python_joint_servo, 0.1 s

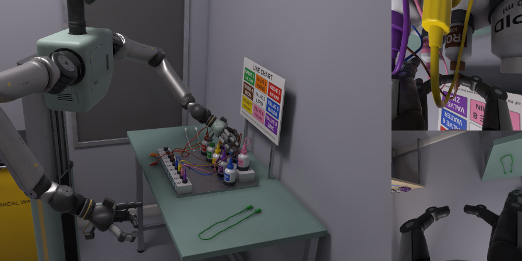R joints 42 102 -108 113 35 5 -16, 421 -506 227, 86 20 -47, -23 97 -1, 24, tips 0 -22 129, 23 99 132, 0 20 131, -23 102 129. L joints 51 65 -95 94 14 -21 -10, 653 358 162, 86 -13 -50, 16 99 2, 6, tips 0 13 130, 23 -77 145, 0 -11 132, -23 -78 145. Torso joints 928. Base. Camera 743 -1524 993, -14 91 -39, 99 17 3
right.servo_j([0.739, 1.788, -1.880, 1.964, 0.603, 0.090, -0.282])
right.gripper.move(0.024)
right.move_thumb(0.000, -0.022, 0.129)
right.move_index(0.023, 0.099, 0.132)
right.move_middle(0.000, 0.020, 0.131)
right.move_ring(-0.023, 0.102, 0.129)
left.servo_j([0.898, 1.133, -1.662, 1.645, 0.252, -0.374, -0.182])
left.gripper.move(0.006)
left.move_thumb(0.000, 0.013, 0.130)
left.move_index(0.023, -0.077, 0.145)
left.move_middle(0.000, -0.011, 0.132)
left.move_ring(-0.023, -0.078, 0.145)
torso.move(0.928)
base.move(0.000, 0.000, 0.000)

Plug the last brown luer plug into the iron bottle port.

right.servo_j([0.740, 1.791, -1.876, 1.968, 0.598, 0.087, -0.283])
right.move_thumb(0.000, -0.021, 0.129)
right.move_index(0.023, 0.103, 0.128)
right.move_ring(-0.023, 0.102, 0.130)
left.servo_j([0.891, 1.132, -1.668, 1.641, 0.244, -0.374, -0.183])
left.gripper.move(0.000)
left.move_thumb(0.000, -0.005, 0.117)
left.move_middle(0.000, 0.016, 0.110)
base.move(0.000, 0.000, -0.001)
